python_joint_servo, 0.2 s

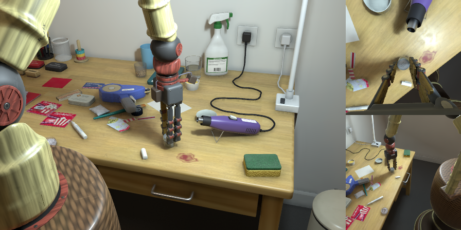R joints -34 48 2 110 0 20 -148, 483 309 46, 0 0 -100, 4 -100 0, 37. Torso joints 255. Camera 76 -503 655, 39 76 -51, 88 -47 -3
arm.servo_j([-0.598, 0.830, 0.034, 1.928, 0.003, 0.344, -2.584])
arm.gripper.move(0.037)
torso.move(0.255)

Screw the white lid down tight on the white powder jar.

arm.servo_j([-0.603, 0.833, 0.037, 1.928, -0.021, 0.336, -2.538])
arm.gripper.move(0.028)
